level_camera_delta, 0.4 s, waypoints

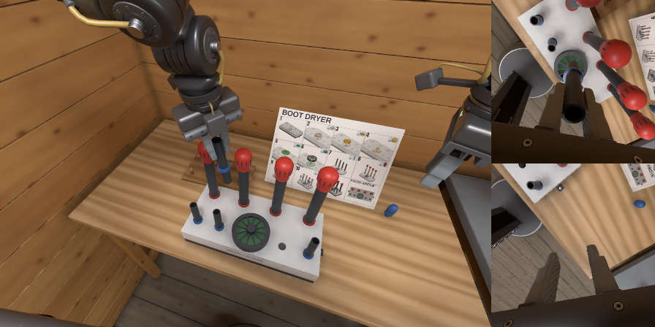R 318 273 237, 1 100 0, 65 0 76, 34. L -56 309 331, 11 99 6, 86 -13 49, 21. Base. Camera 696, 0 73 69, 100 0 0

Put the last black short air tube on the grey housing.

R501500500500500500500 L611581436502493495479 B500500500
